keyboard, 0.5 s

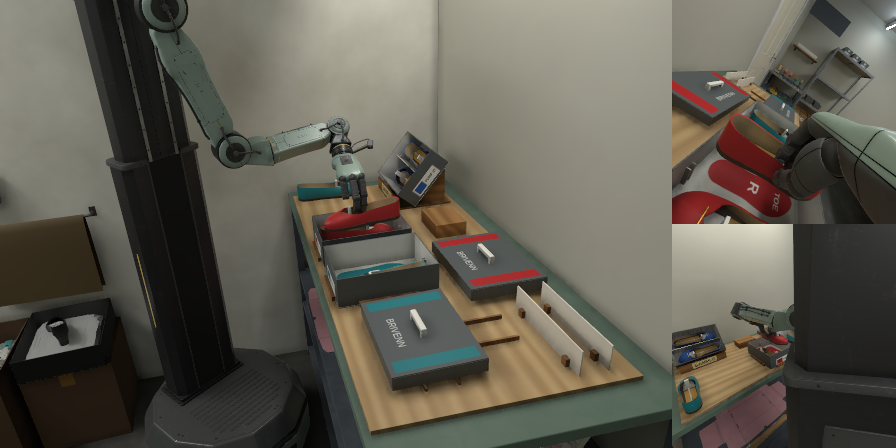R 24 617 1471, 8 97 -24, 12 -25 -96, 0, tips 20 46 148, 31 64 150, 8 64 150, -14 51 68. Base. Camera 767, -3 41 91, 100 7 0

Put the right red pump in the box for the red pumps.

> d1 f6 s7 e3
